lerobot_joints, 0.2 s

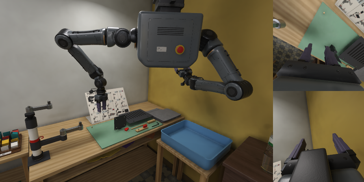R joints -44 20 -10 138 19 20 3, 376 -237 1286, 92 8 39, 6 -100 6, 94. L joints 5 92 -63 126 -36 -28 -11, 171 419 973, 0 0 -100, 86 -52 0, 44. Torso joints 717. Base. Camera -833 189 1394, 96 -3 -26, -3 -100 2
{"right_j1.pos": -43.5, "right_j2.pos": 19.8, "right_j3.pos": -10.2, "right_j4.pos": 137.8, "right_j5.pos": 18.8, "right_j6.pos": 19.6, "right_j7.pos": 2.9, "right_grip.pos": 100, "left_j1.pos": 4.6, "left_j2.pos": 92.4, "left_j3.pos": -63.4, "left_j4.pos": 126.1, "left_j5.pos": -36.0, "left_j6.pos": -28.0, "left_j7.pos": -11.0, "left_grip.pos": 47, "t1.pos": 717.4, "forward.pos": 0.0, "left.pos": 0.0, "turn_left.pos": 0.0}

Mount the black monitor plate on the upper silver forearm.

{"right_j1.pos": -43.5, "right_j2.pos": 19.8, "right_j3.pos": -10.1, "right_j4.pos": 137.8, "right_j5.pos": 18.8, "right_j6.pos": 19.6, "right_j7.pos": 3.0, "right_grip.pos": 100, "left_j1.pos": 7.4, "left_j2.pos": 81.7, "left_j3.pos": -60.5, "left_j4.pos": 123.7, "left_j5.pos": -45.9, "left_j6.pos": -33.9, "left_j7.pos": -14.7, "left_grip.pos": 47, "t1.pos": 717.4, "forward.pos": 0.1, "left.pos": 0.0, "turn_left.pos": 0.0}
